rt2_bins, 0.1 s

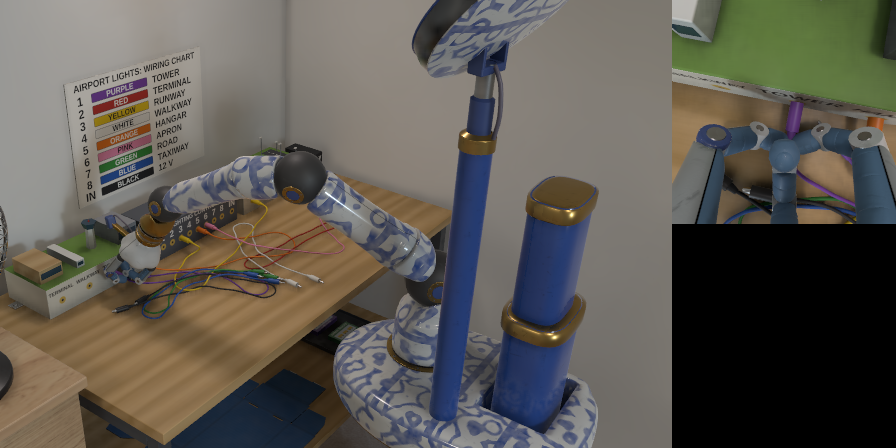R 686 242 23, 48 11 -87, -26 -93 -27, 10, tips 0 -5 130, 8 12 129, 18 -10 96. Base. Camera -514 1217 960, 49 -74 -46, -82 -57 4

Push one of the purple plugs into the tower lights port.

0 127 128 129 128 128 128 246 128 121 130 131 128 130 116 135 142 128 128 128
